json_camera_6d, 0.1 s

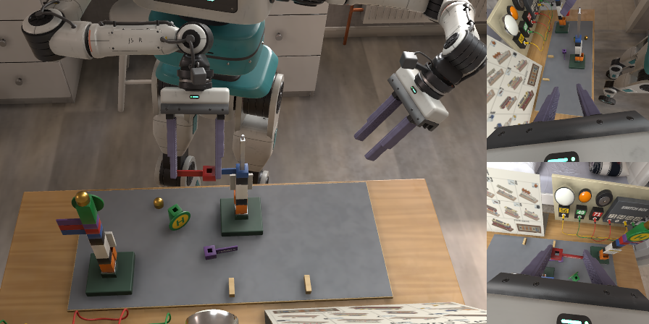R -94 20 1091, -1 98 21, -100 -1 -1, 77. L 254 -36 1125, -56 63 54, -28 -76 59, 44. Base. Camera 1148, 1 -62 -78
{"right": {"position": [-0.094, 0.020, 1.091], "rotation": [0.004, 0.213, -0.977, -1.000, -0.010, -0.007], "gripper": 0.077}, "left": {"position": [0.254, -0.036, 1.125], "rotation": [-0.782, -0.182, -0.596, -0.277, -0.756, 0.593], "gripper": 0.044}, "base": [0.000, 0.000, 0.000]}

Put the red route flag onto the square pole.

{"right": {"position": [-0.065, -0.026, 1.074], "rotation": [0.025, 0.205, -0.978, -1.000, 0.011, -0.023], "gripper": 0.068}, "left": {"position": [0.254, -0.036, 1.124], "rotation": [-0.782, -0.182, -0.597, -0.278, -0.755, 0.594], "gripper": 0.044}, "base": [0.000, 0.000, 0.000]}
